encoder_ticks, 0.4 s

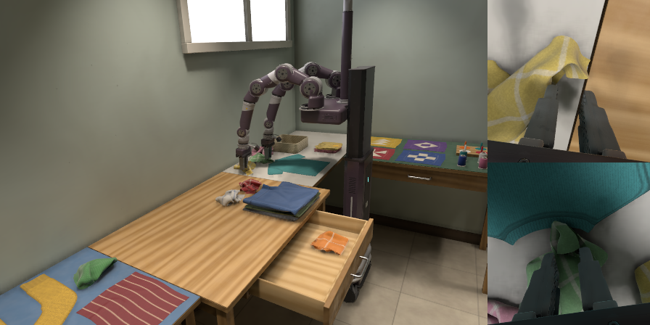R joints -32 65 36 59 -1 16 31, 428 39 825, 5 3 -100, -2 100 3, 24. L joints 13 60 43 60 3 13 -15, 463 279 827, 6 0 -100, -1 100 0, 25. Torso joints 867. Base. Camera -595 1808 1485, 54 -78 -32, -83 -55 -7
1686,2793,2452,2723,2040,2235,2406,24,2194,2734,2532,2733,2082,2200,1874,25,867,0,0,2048

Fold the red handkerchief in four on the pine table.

1685,2724,2464,2772,2040,2243,2406,27,2195,2666,2543,2782,2081,2211,1874,27,867,0,0,2048
